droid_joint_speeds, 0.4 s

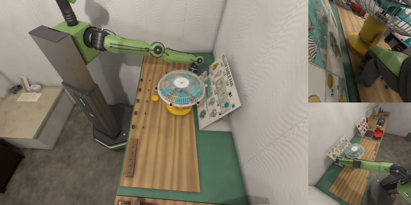R joints 53 56 6 -100 137, 255 -695 12, -5 -9 -100, -98 21 3, 1, tips 18 34 106, 19 57 108, 7 44 68, -10 40 60. Torso joints 695. Base. Camera -508 -907 887, 50 35 -79, 50 -87 -7

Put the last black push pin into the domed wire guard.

[0.04, 0.02, 0.04, -0.11, -0.06, 1.00, 0.000, 0.000, 0.000, 0.000, 0.000, 0.000, 0.000, 0.001, -0.004, 0.000, 0.002, -0.003, 0.000, 0.000, 0.000, 0.000]
